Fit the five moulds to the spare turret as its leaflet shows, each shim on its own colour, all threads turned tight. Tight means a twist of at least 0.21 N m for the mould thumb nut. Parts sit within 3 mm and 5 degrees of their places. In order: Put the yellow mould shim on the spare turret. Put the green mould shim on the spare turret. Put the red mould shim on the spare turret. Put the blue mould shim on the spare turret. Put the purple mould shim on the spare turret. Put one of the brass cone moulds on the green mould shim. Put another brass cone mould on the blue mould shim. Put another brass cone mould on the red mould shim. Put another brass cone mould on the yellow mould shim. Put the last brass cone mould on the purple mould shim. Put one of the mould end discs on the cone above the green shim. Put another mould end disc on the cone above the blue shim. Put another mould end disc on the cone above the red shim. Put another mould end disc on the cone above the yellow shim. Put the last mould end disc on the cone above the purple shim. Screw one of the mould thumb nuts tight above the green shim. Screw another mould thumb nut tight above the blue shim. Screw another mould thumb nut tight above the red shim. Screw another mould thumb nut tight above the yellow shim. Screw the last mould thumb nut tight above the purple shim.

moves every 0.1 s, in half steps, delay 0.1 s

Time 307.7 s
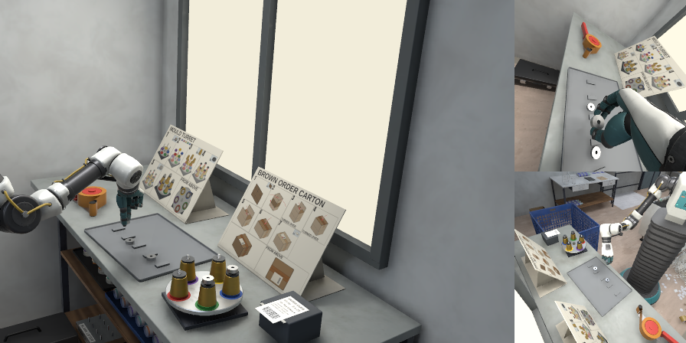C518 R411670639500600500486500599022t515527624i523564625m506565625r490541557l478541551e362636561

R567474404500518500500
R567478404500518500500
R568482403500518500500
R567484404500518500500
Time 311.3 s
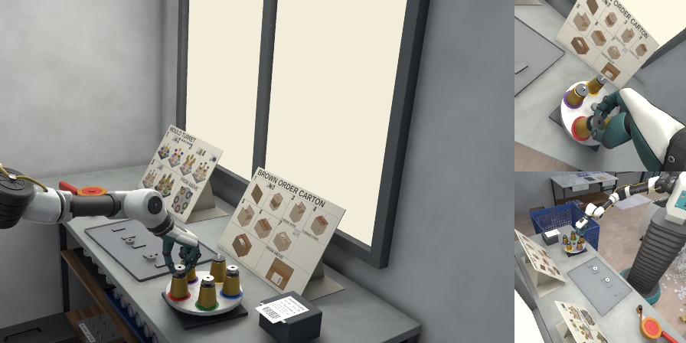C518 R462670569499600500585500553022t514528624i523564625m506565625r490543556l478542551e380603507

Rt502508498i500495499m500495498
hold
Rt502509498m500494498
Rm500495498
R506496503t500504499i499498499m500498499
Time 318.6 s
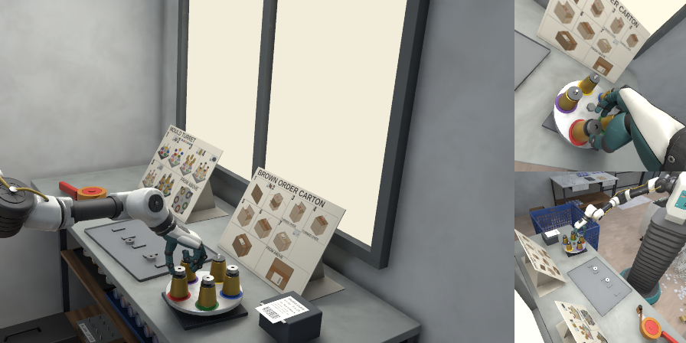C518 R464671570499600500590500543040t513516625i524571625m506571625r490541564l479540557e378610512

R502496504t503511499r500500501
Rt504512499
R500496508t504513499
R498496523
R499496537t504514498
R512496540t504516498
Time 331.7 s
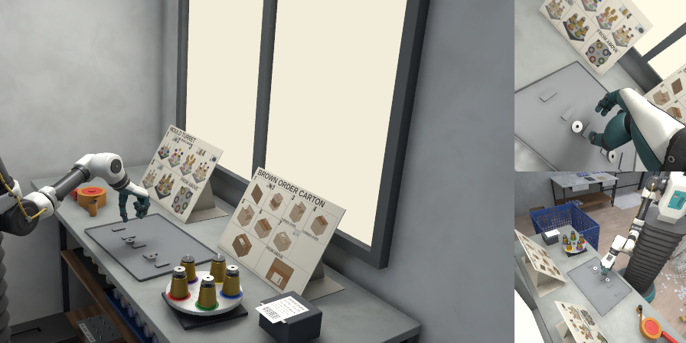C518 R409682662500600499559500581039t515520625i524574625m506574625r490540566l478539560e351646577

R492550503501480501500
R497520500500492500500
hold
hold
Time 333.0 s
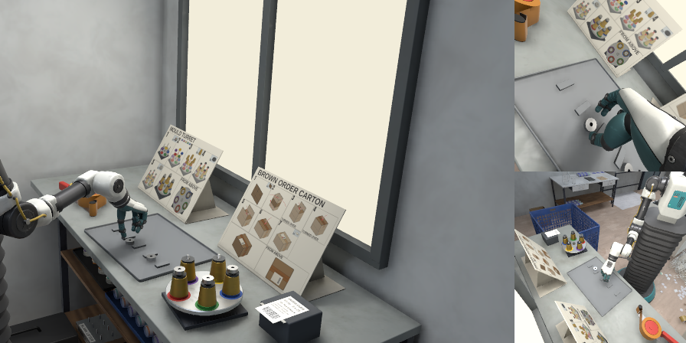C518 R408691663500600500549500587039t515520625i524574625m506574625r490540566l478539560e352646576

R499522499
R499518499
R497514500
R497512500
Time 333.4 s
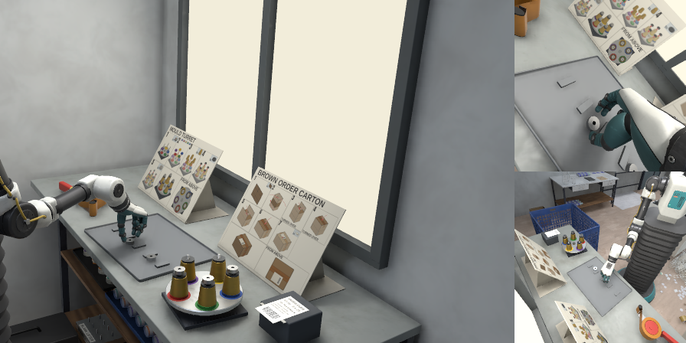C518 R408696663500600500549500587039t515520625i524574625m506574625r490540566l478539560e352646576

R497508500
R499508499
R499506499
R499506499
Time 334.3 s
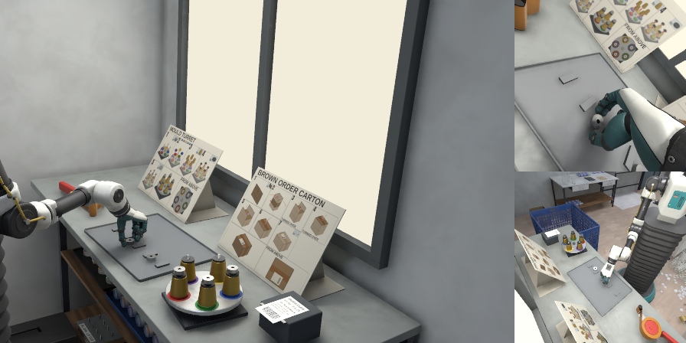C518 R408699663500600500549500587039t515520625i524573625m506574625r490540566l478539560e352646576

Rt500506500i500496500m500495500
Rt500505500i500496500m500495500
Rt500505500i500496500m500495500
Rt500505500i500496500m500495500
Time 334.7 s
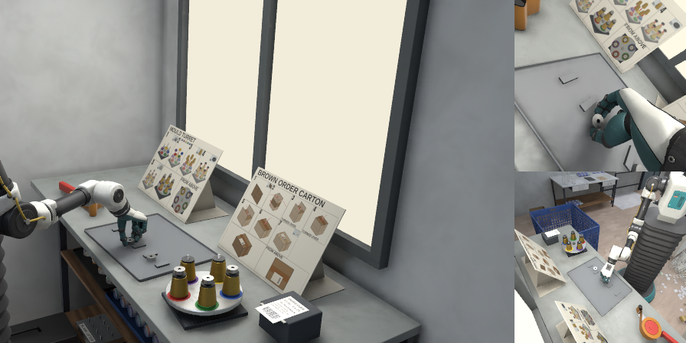C518 R408699663500600500549500587027t515526625i524568625m506567625r490540566l478539560e352646576

Rt500500499i500495500m500500499
Rt500505499i499499500m500498499
Rt501511497i499497499m500495498r500501498l501501498
Rt501513497r500500497
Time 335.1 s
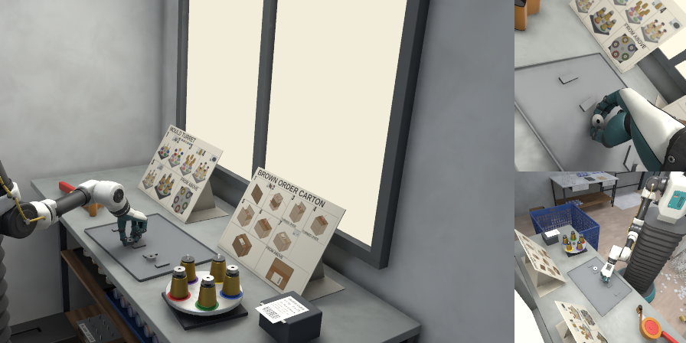C518 R408699663500600500549500587024t515527625i524566626m506566625r490540566l478539560e352646576

R497492500r500500497l501501497
R497480500i499495499m500494498r500500497
R499468499r500500497l500500498
R501458499r500500497l500500498
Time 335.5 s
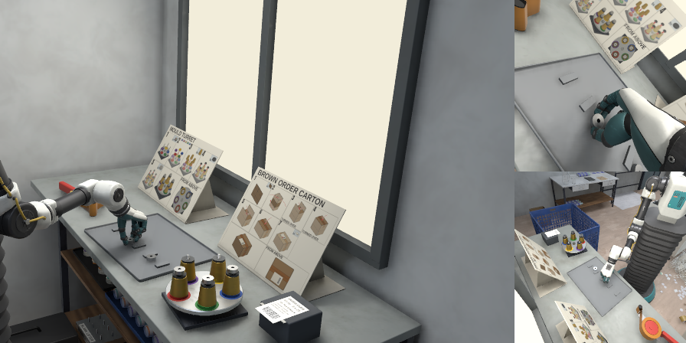C518 R408697663500600500549500587023t515529624i524566625m506566625r490540562l479540556e352646576

R508444491500498500500
R520426481500496500500r500501497l500501498
R536416465
R553418453500496500500t501513497m500493498r500501497l500501498
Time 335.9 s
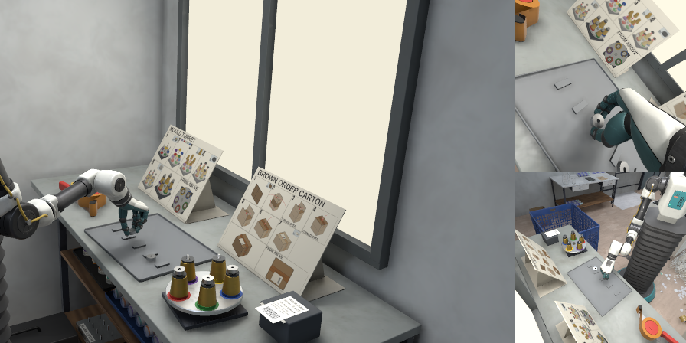C518 R411686661500600500548500588023t515529624i523566626m506566625r490541559l478541554e357646573

R566428441t501514496i499494498m500492497l500501498
R576438434500496500500t501515496i499493498r500501498l500501498
R580450429500496500500
R582458426500496500500r499501499
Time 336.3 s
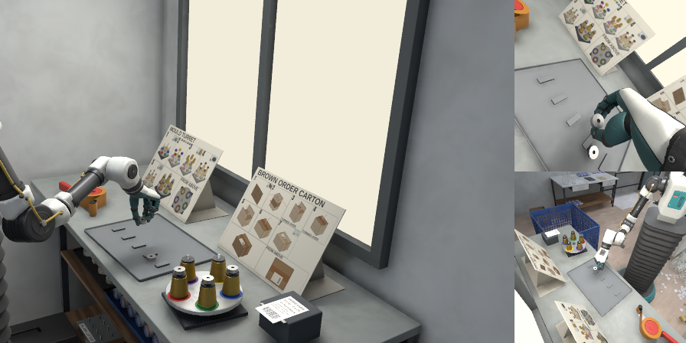C518 R425673649500600500546500589022t515529624i523566625m507566625r490542556l478542551e375641559

R581466425t501512497i500495499r499501499
R582470426500496500500t501510498i500496499m499494498
R584474425r500501500
R588478423500496500500
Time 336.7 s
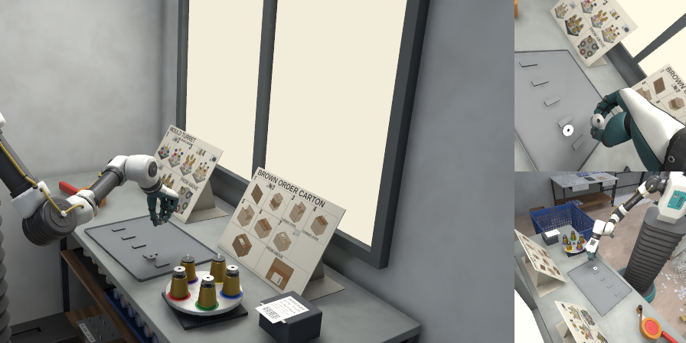C518 R439667636500600500544500590022t515528625i524566625m506566625r490543556l478542551e389631545

R586482422
R588484423500496500500
R588486423
R588486423500496500500
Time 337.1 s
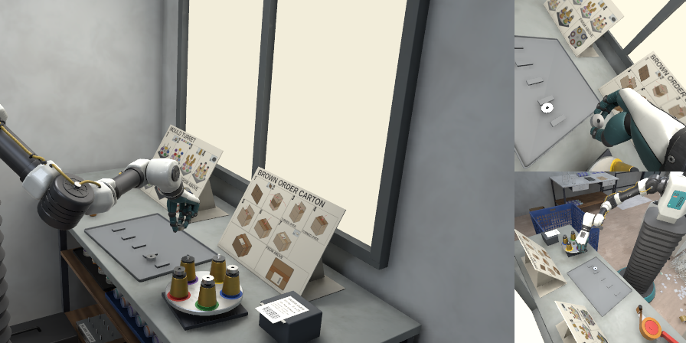C518 R458664618500600500541500591022t515528625i524566625m506566625r490543556l478542551e407605528

R586490422
R585490423500496500500
R582494426
R577492432t501513497i499495499m500493498
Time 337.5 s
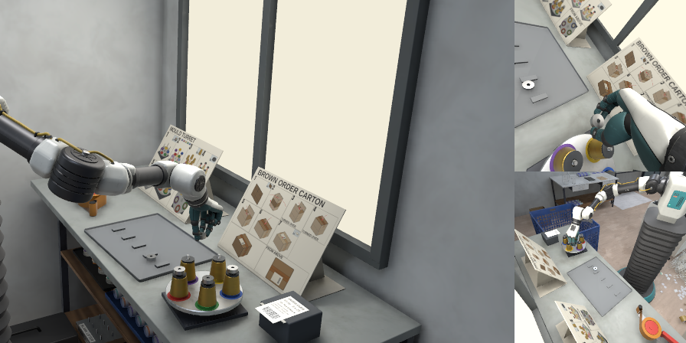C518 R474663605500600500539500592022t515528625i524566625m506566625r490543556l478542551e411594526

R555496447500498500500t501514496i499494498m500492497
R527496473t501515495
Rt500510497i499496499m500494498
hold
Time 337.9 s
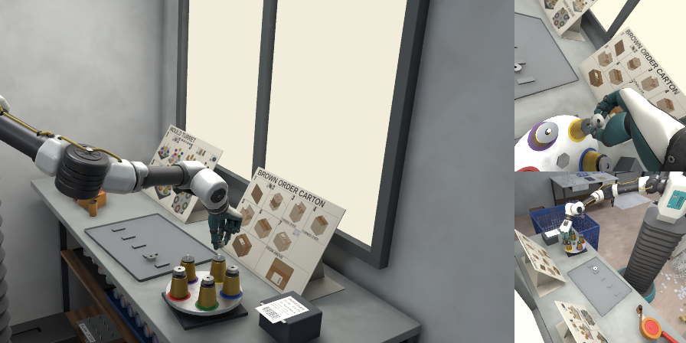C518 R486663594499600500538500592022t515529625i524566625m506566625r490543556l478542551e412594530

hold
hold
R496496499
R494496500
hold
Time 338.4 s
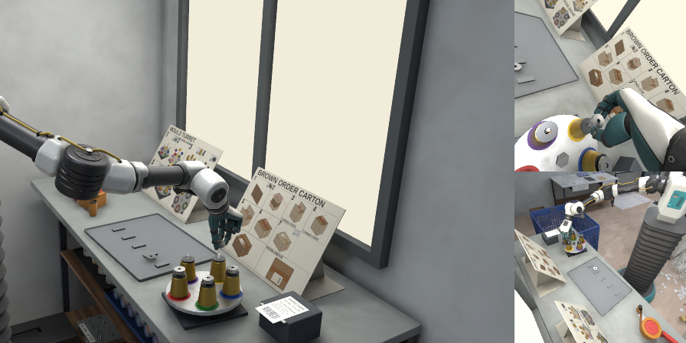C518 R486663594500600500538500592022t515529624i524566625m506566626r490543556l478542551e412594530

hold
hold
R494508497
R496522496
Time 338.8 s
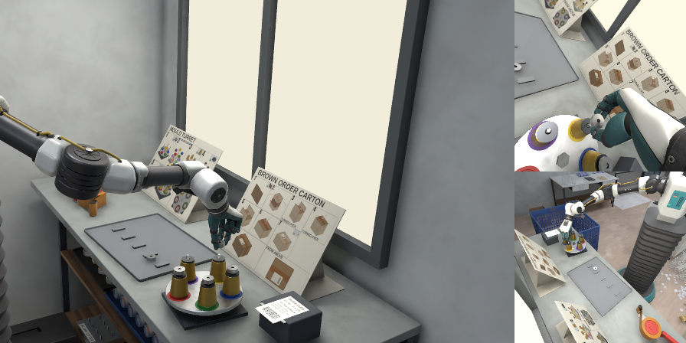C518 R486663594500600500538500592022t515529624i524566625m506566626r490543556l478542551e412594530

R496524496
R496514499
R497510500
R497510500
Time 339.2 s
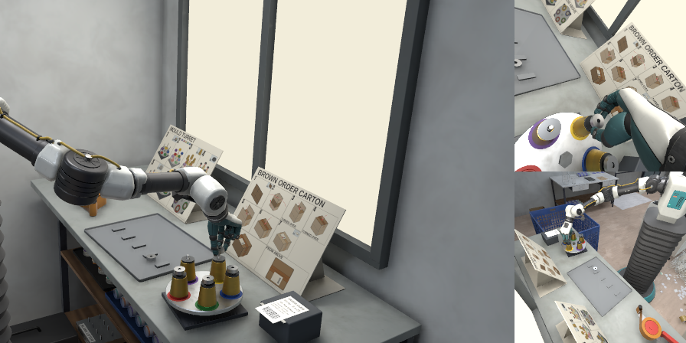C518 R485668594500600500538500592022t515529624i524566625m506566626r490543556l478542551e411598531

R496508502
R494506500500504500500
R497502497499522499500
R497500497499542499500
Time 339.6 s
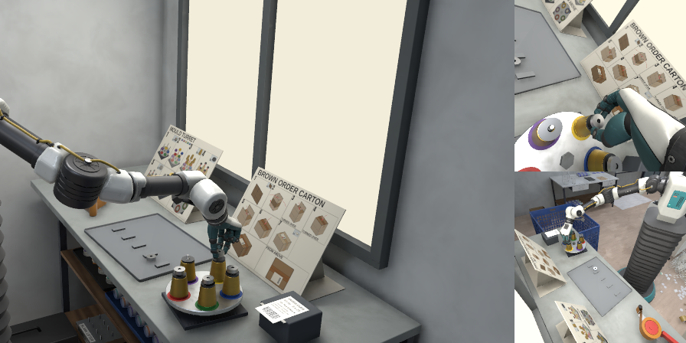C518 R486670594500600500540500592022t514529624i524566625m506566626r490543556l478542551e410600532

R496496499499556499500t501511497i500495498m500493497
R496498499500560500500t501513496i499494498m500492497
R496498499500562500500t501514496i499493498m500491497
R496496499500566500500
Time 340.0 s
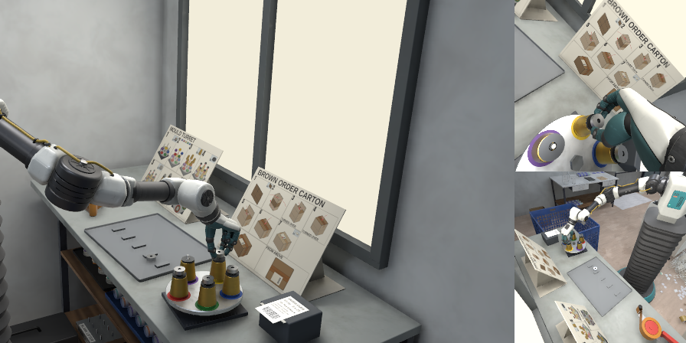C518 R485670594500600500570500572022t515529624i524566625m506566625r490543556l478542551e409600527

R496496499501568499500
R497496500501558499500
R497496500500536500500
Rt501512497i499494499m499492497
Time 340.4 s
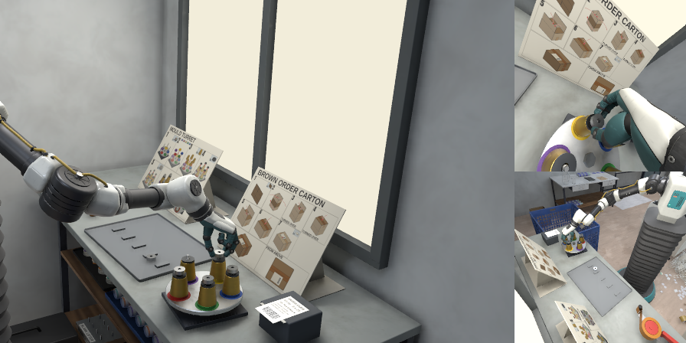C518 R485670594500600500593500536022t514529624i524565625m507566625r490543556l478542551e405608528

R497496497t501509498i499496499m499493498
hold
Rt501511498i499495499
R499496499t501510498i499495499
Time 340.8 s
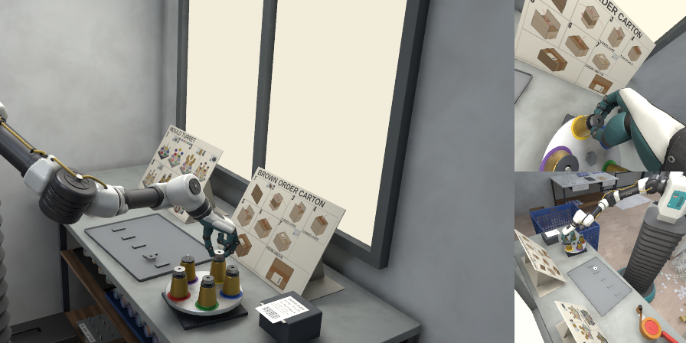C518 R485670594500600500594500535022t515529624i524566625m506566626r490543556l478542551e405608528

R507496501t500504499i500498499m500497499
R517498508t500499500i500501500m500501500
R515498519t500498499i500504500m500504500
R510498531t499499499i500506500m500507500
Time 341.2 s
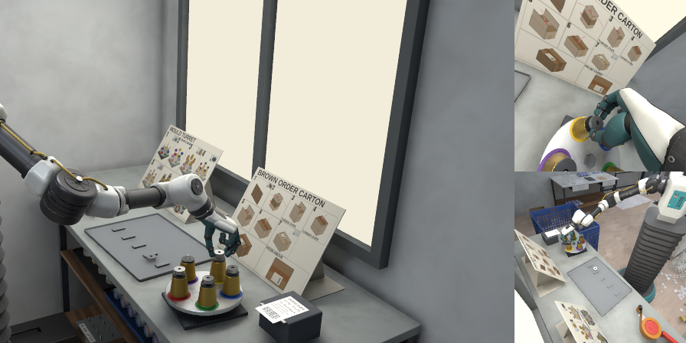C518 R487670595500600500594500535032t514520625i524567625m506567625r490543556l478542551e404611532

R513498533i500504500m500505500
R520496529t501505499
R526496516t502509499
R530496503t501514499
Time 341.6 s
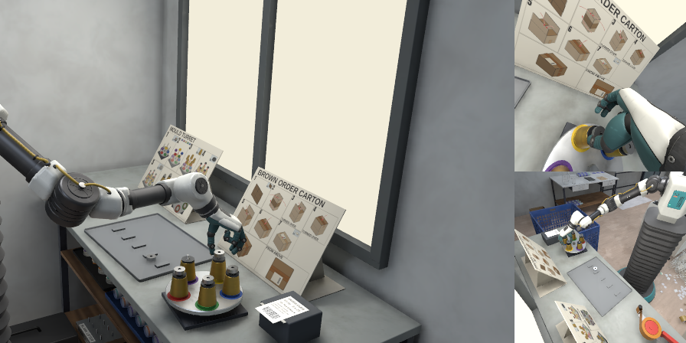C518 R490670599499600500594501535044t516513625i524571625m506571625r490543556l478542551e404615539

R529496486t498516498
R521496471t494514498
R508496461
R494496459t489503499
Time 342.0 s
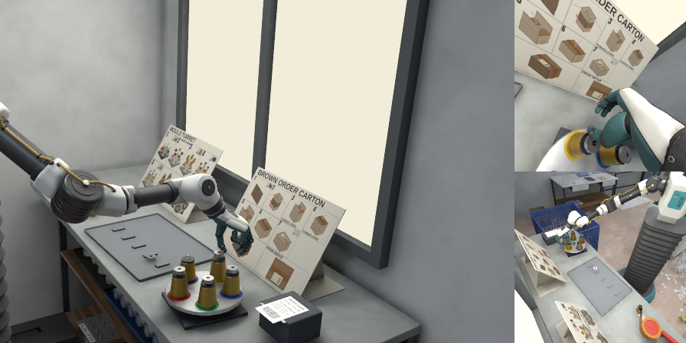C518 R495670597500600500594500535023t519533622i524571625m506571625r490543556l478542551e405614541

R477498471t491496500
R467498483t493492501
R465496503t497492502
R470496519t501491502
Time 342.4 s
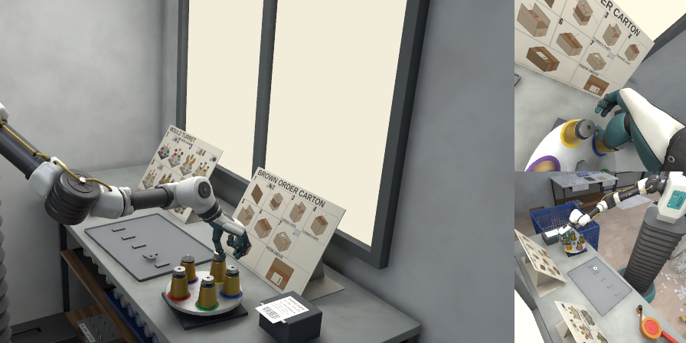C518 R491670592500600500594500535026t509531622i524571625m506571625r490543556l478542551e405611534

R479496532t504492502
R491496537t507495501
R505496537t509499501
R519496530t510504501
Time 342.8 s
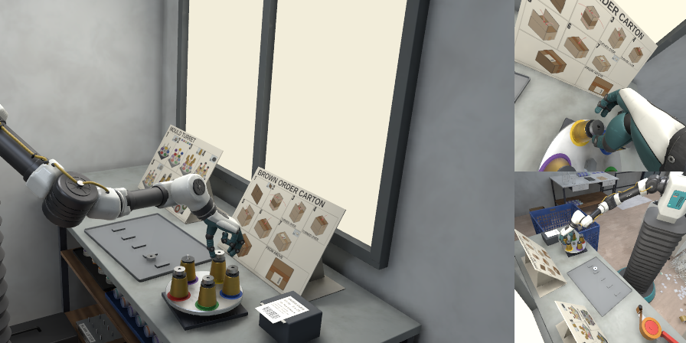C518 R488670598500600500594500535042t510514625i524571625m506571625r490543556l478542551e404614536

R528496517t508509500
R530498503t505513499
R527496484t500514498
R520496472t496513498
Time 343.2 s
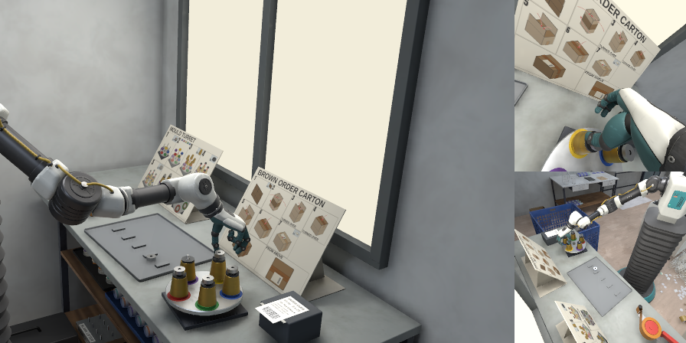C518 R493670600499600501594500535035t524521624i524571625m506571625r490543556l478542551e404615543

R508496461
R494498459t492502500
R479500470t490495501
R467500483t490490502
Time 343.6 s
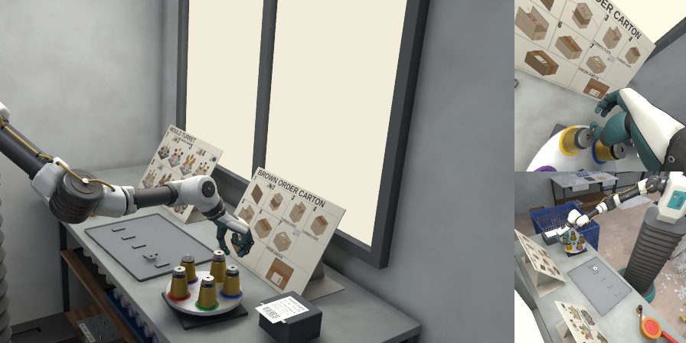C518 R494670593500600500594500535020t518537621i524571625m506571625r490543556l478542551e405612536

R462500501t492486503
R466498517t497483503
R476498530t502485503
R488498537t506490502
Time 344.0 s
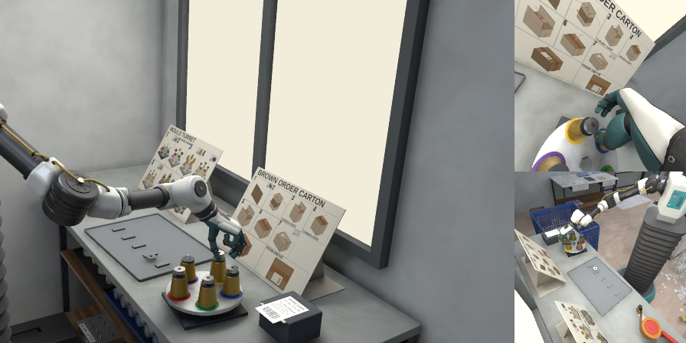C518 R489670594500600500594500535033t506523623i524571625m506571625r490543556l478542551e405611532

R505498537t508496501
R517496529t508502500
R528496514t507506500
R531496501t505511500
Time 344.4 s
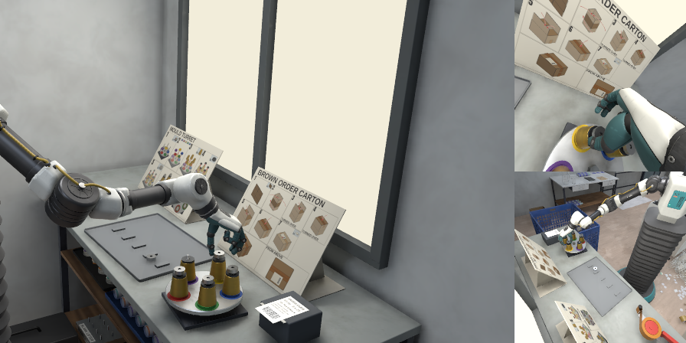C518 R490670600499600500594501535046t516511625i524571625m506571625r490543556l478542551e404616541

R527496484t501513499
R520496472t496515499
R509496463t494512498
R498498458t491509499
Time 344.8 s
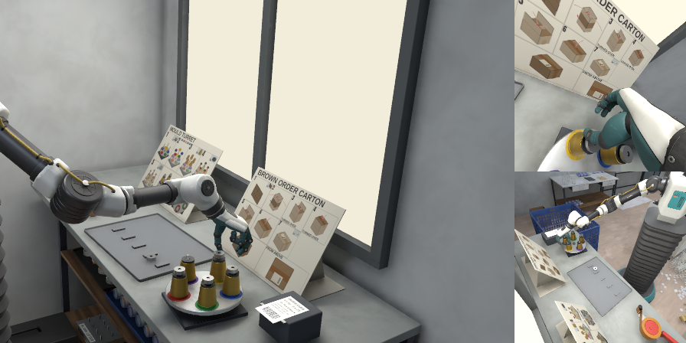C518 R494670598499600501594500535033t528523624i524571625m506572625r490543556l478542551e405615543

R481498464t488501500
R468500476t487493502
R462500498t486487503
R464500516t491481504
